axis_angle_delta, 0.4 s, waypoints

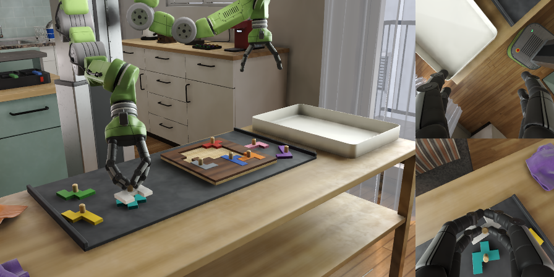R 551 -477 100, 42 -40 -82, -68 -73 1, 0, tips 18 -7 146, 18 5 146, -18 13 146, -18 -12 146. L 401 407 216, 9 -7 -99, -85 -52 -4, 126, tips 18 74 147, 18 -74 147, -18 -74 147, -18 74 147. Base. Camera 1186 -1064 484, -55 77 -32, 82 58 -2

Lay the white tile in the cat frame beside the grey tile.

right position: -3.8 16.1 0.8; rotation: -0.88 0.25 -0.40 4.0; thumb: 0.0 0.3 -0.1; index: 0.0 -0.4 -0.2; middle: 0.0 -0.5 -0.2; ring: 0.0 0.5 -0.2
left position: 0.0 0.1 0.0; rotation: -0.82 -0.56 -0.05 0.1
base: 0.0 0.0 0.0
